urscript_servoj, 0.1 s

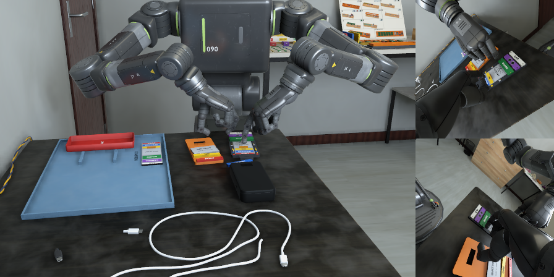R joints 72 30 -65 103 89 -75 -36, 436 -12 780, 0 0 -100, -19 98 0, 24, tips 15 20 114, 16 74 115, 6 44 73, -10 40 65, -21 39 58. L joints 71 38 -56 98 85 -81 -34, 502 120 789, 0 11 -99, -10 99 11, 0, tips 33 -77 94, 29 -110 121, 6 -41 64, -10 -37 59, -22 -37 55. Torso joints 170. Base. Camera 1502 31 1161, -94 -6 -35, -6 100 -1
servoj([1.2596, 0.5169, -1.1265, 1.7916, 1.5540, -1.3004, -0.6357]) # right
rq_move(192) # right
set_thumb([0.015, 0.020, 0.114]) # right
set_index([0.016, 0.074, 0.115]) # right
set_middle([0.006, 0.044, 0.073]) # right
set_ring([-0.010, 0.040, 0.065]) # right
set_little([-0.021, 0.039, 0.058]) # right
servoj([1.2420, 0.6691, -0.9810, 1.7057, 1.4906, -1.4052, -0.5906]) # left
rq_move(255) # left
set_thumb([0.033, -0.077, 0.094]) # left
set_index([0.029, -0.110, 0.121]) # left
set_middle([0.006, -0.041, 0.064]) # left
set_ring([-0.010, -0.037, 0.059]) # left
set_little([-0.022, -0.037, 0.055]) # left
set_torso([0.170])
set_base([0.000, 0.000, 0.0000])

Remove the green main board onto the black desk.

servoj([1.2588, 0.4263, -1.1617, 1.8231, 1.4408, -1.2538, -0.4503]) # right
rq_move(173) # right
set_thumb([0.015, 0.013, 0.110]) # right
set_index([0.015, 0.080, 0.111]) # right
set_middle([0.006, 0.044, 0.075]) # right
set_ring([-0.010, 0.040, 0.066]) # right
set_little([-0.021, 0.039, 0.059]) # right
servoj([1.2424, 0.6679, -0.9814, 1.7039, 1.4903, -1.4052, -0.5914]) # left
set_thumb([0.033, -0.078, 0.094]) # left
set_middle([0.006, -0.040, 0.065]) # left
set_little([-0.022, -0.038, 0.055]) # left
set_base([0.000, 0.000, -0.0003])
